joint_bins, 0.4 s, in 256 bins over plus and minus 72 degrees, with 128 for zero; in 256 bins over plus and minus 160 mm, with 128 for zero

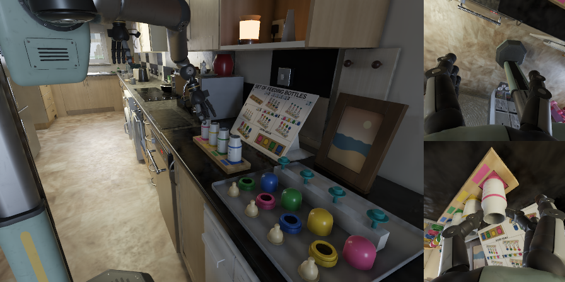R joints 94 -18 -129 55 -71 10 130, 609 17 1035, 20 -29 -94, 82 57 0, 34, tips 0 -27 144, 23 78 145, 0 25 146, -23 78 145. L joints 157 61 -133 136 -84 32 -116, 364 320 1299, 0 1 -100, 0 -100 -1, 126, tips 0 76 145, 23 -74 147, 0 -74 147, -23 -74 147. Torso joints 929. Base. Camera -18 -794 1331, 59 72 -37, 77 -63 0

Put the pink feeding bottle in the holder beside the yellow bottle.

128 128 128 129 128 128 128 74 128 117 131 128 128 128 128 144 133 128 128 128 128 128 128 128 128 128 128 255 128 128 128 128 128 128 128 128 128 128 128 128 128 128 128 128
